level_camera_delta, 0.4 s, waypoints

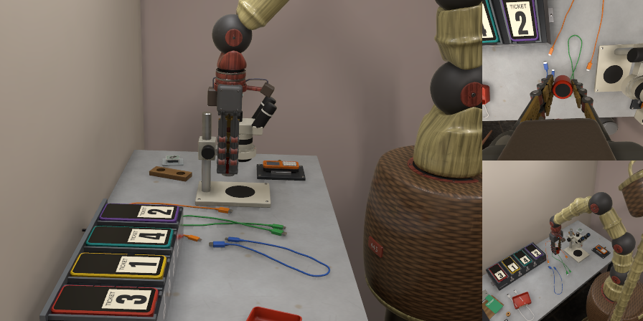R -15 473 1245, -1 100 0, 1 0 100, 39. Camera 651, 1 35 94, 100 -3 0

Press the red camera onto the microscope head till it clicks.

R507414627500500499491
